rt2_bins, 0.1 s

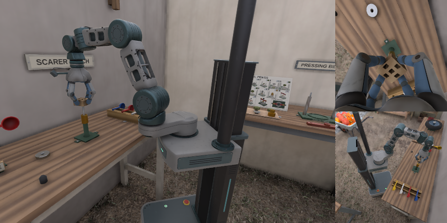R 529 -194 208, 0 0 -100, -43 -90 0, 50, tips 0 -33 157, 35 0 157, 0 36 157, -34 0 157. Base. Camera 311 680 444, -24 -91 -33, -97 24 4

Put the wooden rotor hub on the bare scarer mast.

0 128 128 128 129 128 128 198 128 128 128 128 128 128 128 128 128 128 128 128 128 128 128
